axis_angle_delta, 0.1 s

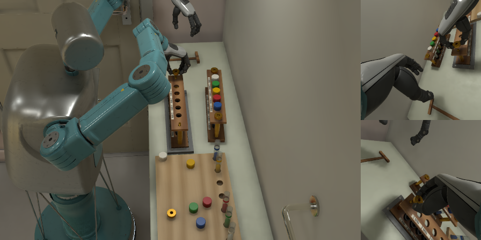R 448 185 146, 0 -1 -100, 98 21 -1, 20, tips 15 30 124, 22 65 125, 4 65 125. L 497 356 212, -1 0 -100, -76 65 1, 64, tips 15 -7 124, 21 -86 125, 4 -86 125. Base. Camera 367 -966 1066, 6 70 -72, 100 -8 0

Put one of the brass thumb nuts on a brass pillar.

right position: 0.1 0.5 -0.6; rotation: 0.89 -0.34 -0.32 0.7; gripper: 0.6; thumb: 0.2 1.3 -0.4; index: -0.1 -0.9 -0.2; middle: 0.1 -0.4 -0.2
left position: 0.0 -0.1 0.0; gripper: 6.5; thumb: 0.0 0.0 0.0; index: 0.0 0.0 0.0; middle: 0.0 0.0 0.0
base: 0.0 0.0 0.0
